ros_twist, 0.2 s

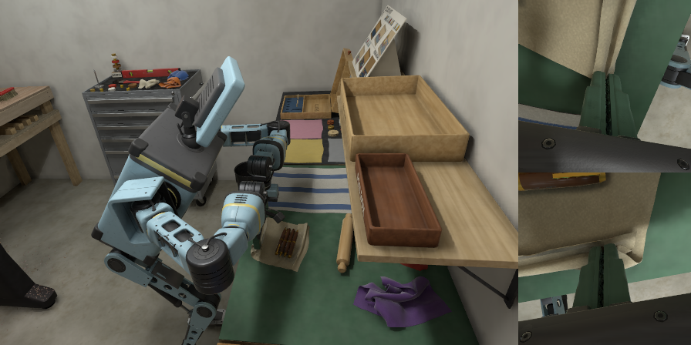R 379 -172 33, -1 0 -100, -1 -100 0, 2. L 383 -4 31, 1 1 -100, -100 3 -1, 2. Base. Camera 566 -1022 833, -16 84 -52, 99 13 -8

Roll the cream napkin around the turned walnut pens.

right_twist: {linear: {x: -0.062, y: 0.002, z: -0.018}, angular: {x: 0.00, y: 0.00, z: 0.00}}
right_gripper: {position: 0.000}
left_twist: {linear: {x: -0.055, y: 0.003, z: -0.019}, angular: {x: 0.00, y: 0.00, z: 0.00}}
left_gripper: {position: 0.001}
cmd_vel: {linear: {x: 0.000, y: 0.000}, angular: {z: 0.00}}
